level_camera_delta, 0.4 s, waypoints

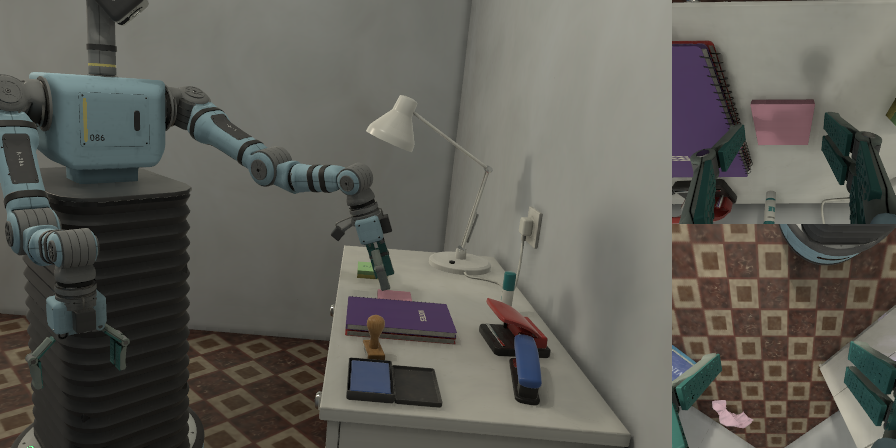R -414 510 890, 0 100 0, 74 0 67, 120. L 134 398 1198, 35 94 -2, 6 0 100, 82. Camera 1211, 1 23 97, 100 -6 0

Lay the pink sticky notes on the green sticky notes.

R500500500 L500531500500500499500
